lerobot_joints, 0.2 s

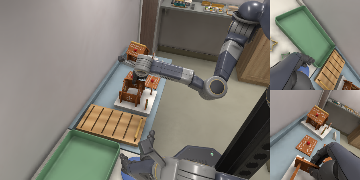R joints -56 58 65 71 -90 -90 98, 540 -156 92, 23 -6 -97, -20 -98 2, 1, tips 16 40 124, 23 56 125, 6 56 125, -10 43 56, -22 42 51. L joints 85 72 -78 91 105 -68 69, 490 315 225, 13 -92 -37, -66 -36 66, 96, tips 15 12 123, 21 -106 124, 4 -106 125, -13 -107 122, -28 -104 102. Torso joints 575. Base. Camera 492 633 722, 4 -75 -66, -99 -10 5
{"right_j1.pos": -55.8, "right_j2.pos": 57.7, "right_j3.pos": 65.0, "right_j4.pos": 70.7, "right_j5.pos": -90.1, "right_j6.pos": -90.4, "right_j7.pos": 98.2, "right_grip.pos": 1, "right_thumb_x.pos": 15.7, "right_thumb_y.pos": 39.7, "right_thumb_z.pos": 123.6, "right_index_x.pos": 23.3, "right_index_y.pos": 56.1, "right_index_z.pos": 125.0, "right_middle_x.pos": 6.4, "right_middle_y.pos": 56.2, "right_middle_z.pos": 125.3, "right_ring_x.pos": -10.0, "right_ring_y.pos": 42.9, "right_ring_z.pos": 55.5, "right_little_x.pos": -21.8, "right_little_y.pos": 41.6, "right_little_z.pos": 50.6, "left_j1.pos": 85.3, "left_j2.pos": 72.4, "left_j3.pos": -77.9, "left_j4.pos": 91.3, "left_j5.pos": 104.6, "left_j6.pos": -68.5, "left_j7.pos": 68.6, "left_grip.pos": 100, "left_thumb_x.pos": 15.0, "left_thumb_y.pos": 12.0, "left_thumb_z.pos": 123.1, "left_index_x.pos": 21.1, "left_index_y.pos": -105.7, "left_index_z.pos": 124.2, "left_middle_x.pos": 4.0, "left_middle_y.pos": -106.2, "left_middle_z.pos": 125.3, "left_ring_x.pos": -12.6, "left_ring_y.pos": -106.9, "left_ring_z.pos": 121.6, "left_little_x.pos": -28.2, "left_little_y.pos": -104.4, "left_little_z.pos": 102.2, "t1.pos": 574.9, "forward.pos": 0.0, "left.pos": 0.0, "turn_left.pos": 0.0}

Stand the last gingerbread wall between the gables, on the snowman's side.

{"right_j1.pos": -55.9, "right_j2.pos": 57.3, "right_j3.pos": 65.8, "right_j4.pos": 70.3, "right_j5.pos": -89.9, "right_j6.pos": -89.9, "right_j7.pos": 98.7, "right_grip.pos": 0, "right_thumb_x.pos": 15.0, "right_thumb_y.pos": 49.3, "right_thumb_z.pos": 120.2, "right_index_x.pos": 22.4, "right_index_y.pos": 51.3, "right_index_z.pos": 123.3, "right_middle_x.pos": 5.7, "right_middle_y.pos": 50.5, "right_middle_z.pos": 123.2, "right_ring_x.pos": -10.1, "right_ring_y.pos": 42.7, "right_ring_z.pos": 55.5, "right_little_x.pos": -21.4, "right_little_y.pos": 41.6, "right_little_z.pos": 50.7, "left_j1.pos": 85.3, "left_j2.pos": 72.4, "left_j3.pos": -77.9, "left_j4.pos": 91.3, "left_j5.pos": 104.5, "left_j6.pos": -68.4, "left_j7.pos": 68.6, "left_grip.pos": 100, "left_thumb_x.pos": 15.0, "left_thumb_y.pos": 12.0, "left_thumb_z.pos": 123.1, "left_index_x.pos": 21.1, "left_index_y.pos": -105.7, "left_index_z.pos": 124.2, "left_middle_x.pos": 4.0, "left_middle_y.pos": -106.2, "left_middle_z.pos": 125.3, "left_ring_x.pos": -12.6, "left_ring_y.pos": -106.9, "left_ring_z.pos": 121.6, "left_little_x.pos": -28.2, "left_little_y.pos": -104.4, "left_little_z.pos": 102.2, "t1.pos": 575.2, "forward.pos": 0.0, "left.pos": 0.0, "turn_left.pos": 0.0}
